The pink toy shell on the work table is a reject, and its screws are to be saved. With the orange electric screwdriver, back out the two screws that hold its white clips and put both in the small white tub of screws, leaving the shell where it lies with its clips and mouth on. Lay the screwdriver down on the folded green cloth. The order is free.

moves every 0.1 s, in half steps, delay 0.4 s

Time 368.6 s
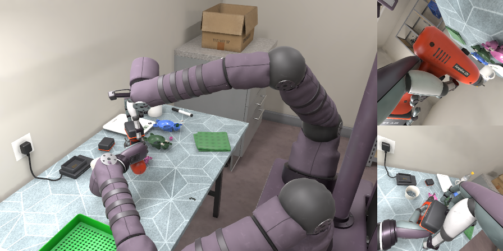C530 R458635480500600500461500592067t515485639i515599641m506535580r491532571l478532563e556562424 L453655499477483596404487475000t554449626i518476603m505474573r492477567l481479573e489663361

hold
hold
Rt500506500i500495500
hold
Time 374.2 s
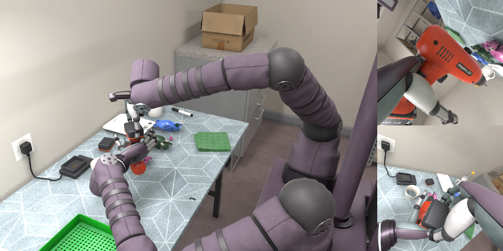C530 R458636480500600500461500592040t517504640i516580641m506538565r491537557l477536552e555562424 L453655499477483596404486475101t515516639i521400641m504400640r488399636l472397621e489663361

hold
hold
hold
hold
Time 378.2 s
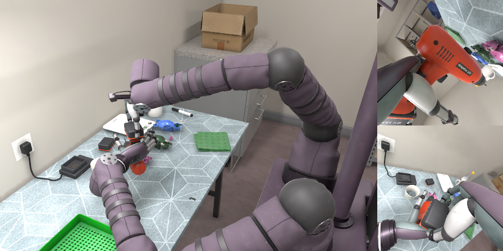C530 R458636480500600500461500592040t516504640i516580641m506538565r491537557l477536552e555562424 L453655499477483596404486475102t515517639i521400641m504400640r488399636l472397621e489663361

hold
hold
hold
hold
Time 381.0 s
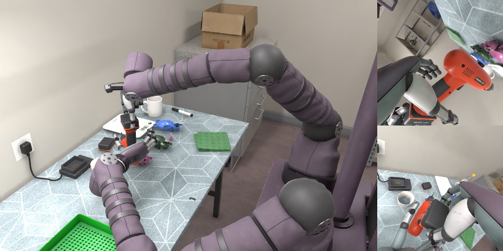C530 R452636497501600499461501592040t516504640i516580641m506538565r491537557l477536552e547563435 L452655499477483596404486475102t515517639i521400641m504400640r488399636l472397621e489663361

R625504591502484502500 L498484391
R627506592500484502500 L499482381
R629506592500484502500 L498482379500500500500
R629506592500486500500 L499482387
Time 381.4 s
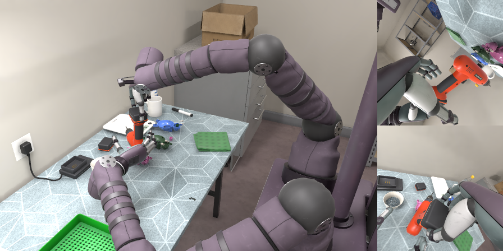C530 R460637511501600500457501590040t516504640i516580641m506538565r491537557l477536552e549558441 L452654494477483596404486475102t515517639i521400641m504400640r488399636l472397621e490663357

R629506592502486500500 L499484399
R629506592502486500500 L500486421
R627506592502484502500 L500490441
R627506592502484502500 L502492466
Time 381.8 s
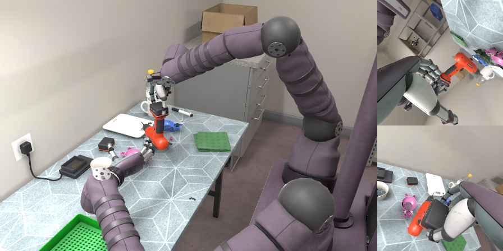C530 R478638525500600499449501586040t516504640i516580641m506538565r491537557l477536552e559549448 L452652477477483596404486474102t515517639i521400641m504400640r488399636l472397621e495663344

R627506592502484502500
R629506592502486500500
R629506592500486500500
R629506592500486500500
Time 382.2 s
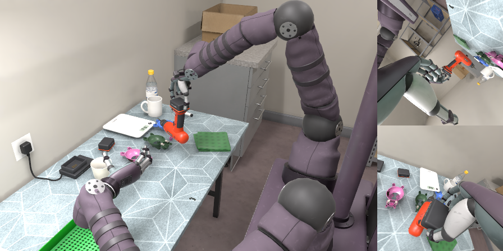C530 R498640539501600500443501582040t516504640i516580641m506538565r491537557l477536552e569541459 L451650463477484596404487474102t515517639i521400641m504400640r488399636l472397621e499662335

R627506592500484502500
R627506590502484502500
R626506588502484502500
R616506584502486502500
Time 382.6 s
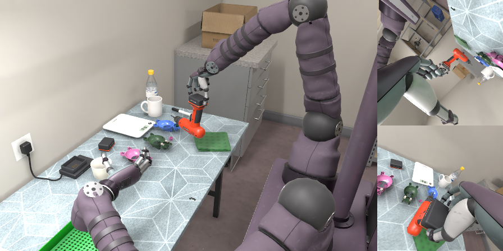C530 R517642553501600500436501577040t516504640i516580641m506538565r491537557l477536552e582536473 L451650461477483596404486475102t515517639i521400641m504400640r488399636l472397621e500662333

R605506575500488502500
R582506558500490500500 L502500498
R560504541
hold
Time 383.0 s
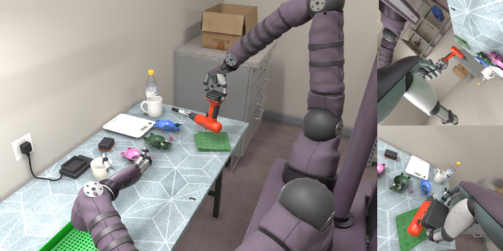C530 R536643567501600500430500572040t517504640i516580641m506538565r491537557l477536552e599536488 L451650461477483596404486475102t515517639i521400641m504400640r488399636l472397621e500662333

R517496510
R506494503502498502500
hold
hold
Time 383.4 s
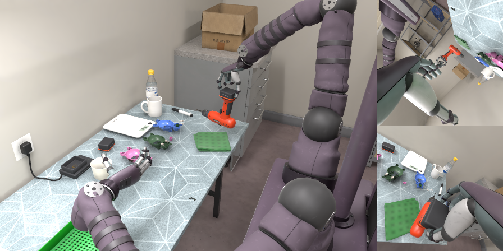C530 R550645577501600499426501567040t516504640i516580641m506538565r491537557l477536552e611538497 L451650461477484596404486475102t515517639i521400641m504400640r488399636l472397621e500662333

hold
hold
hold
hold
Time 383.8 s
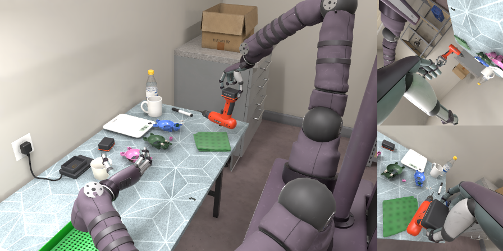C530 R552645579501600500425501567040t516504640i516580641m506538565r491537557l477536552e612539498 L451650461477484596404486475102t515517639i521400641m504400640r488399636l472397621e500662333

L500498498
L499498496
Le503506504
hold
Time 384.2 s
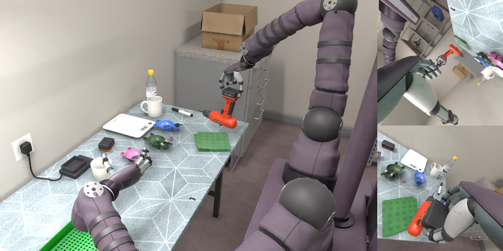C530 R552645579501600500425501567040t516504640i516580641m506538565r491537557l477536552e612539498 L451650461477484596404486475102t515517639i521400641m504400640r488399636l472397621e500662333

hold
hold
hold
hold
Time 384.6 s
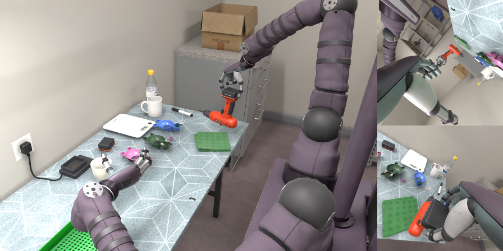C530 R552645579501600500425501566040t516504640i516580641m506538565r491537557l477536552e612539498 L451650461477484596404486475102t515517639i521400641m504400640r488399636l472397621e500662333

hold
hold
hold
hold
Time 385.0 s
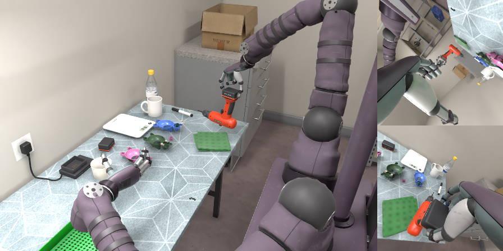C530 R552645579501600500425501566040t516504640i516580641m506538565r491537557l477536552e612539498 L451650461477484596404486475102t515517639i521400641m504400640r488399636l472397621e501663334

hold
hold
hold
hold
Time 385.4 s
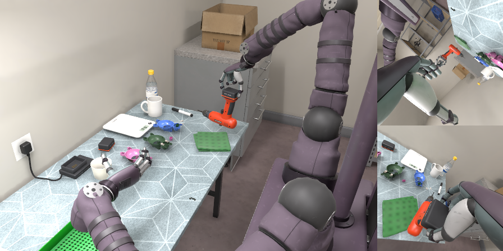C530 R552645579501600500425501566040t516504640i516580641m506538565r491537557l477536552e612539498 L451650461477484596404486475102t515517639i521400641m504400640r488399636l472397621e501663334

hold
hold
hold
hold
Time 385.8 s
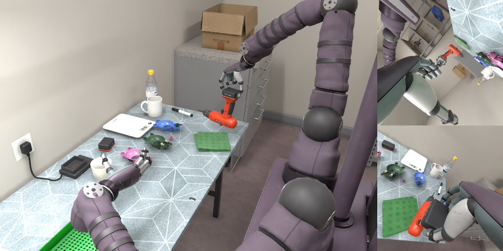C530 R552645579501600500425501566040t516504640i516580641m506538565r491537557l477536552e612539498 L451650461477484596404486475102t515517639i521400641m504400640r488399636l472397621e501663334

R502502502
R504512503
R507526507
R509536511
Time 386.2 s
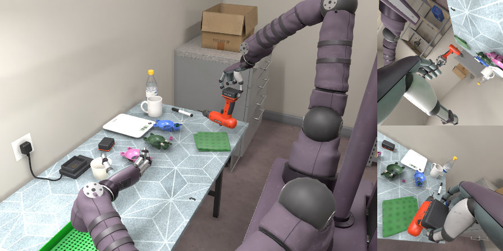C530 R552645579501600500425501566040t516504640i516580641m506538565r491537557l477536552e612539498 L451650461477484596404486475102t515517639i521400641m504400640r488399636l472397621e501663334

R508536511
R505530507
R500518502
hold
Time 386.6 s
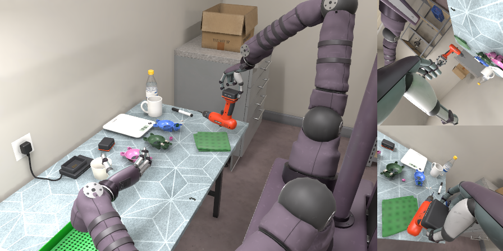C530 R552647579501600500425501567040t516504640i516580641m506538565r491537557l477536552e613539500 L451650461477484596404486475102t515517639i521400641m504400640r488399636l472397621e501663334

R500500498
hold
hold
hold
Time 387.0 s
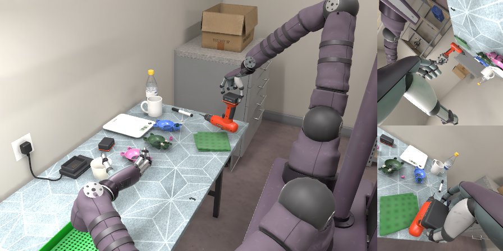C530 R553653581501600500425501567040t516504640i516580641m506538565r491537557l477536552e617542505 L451650461477484596404486475102t515517639i521400641m504400640r488399636l472397621e501663334

hold
hold
hold
hold
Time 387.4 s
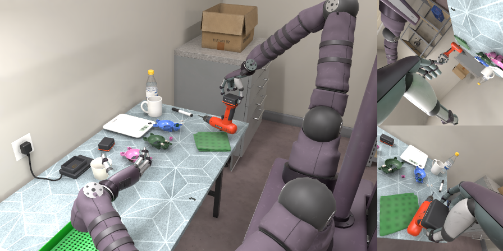C530 R553653581501600500425501566040t516504640i516580641m506538565r491537557l477536552e617542505 L451650461477484596404486475102t515517639i521400641m504400640r488399636l472397621e501663334

hold
hold
Re510504501
hold
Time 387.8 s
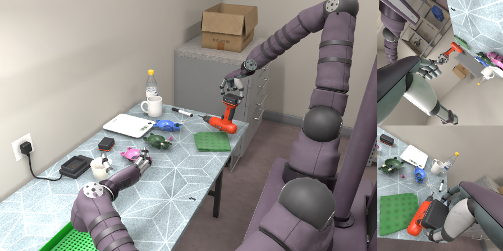C530 R553653581501600500425501566040t516504640i516580641m506538565r491537557l477536552e617542505 L451650461477484596404486475102t515517639i521400641m504400640r488399636l472397621e501663334

Re521506503
hold
Re523508507
Re525510509
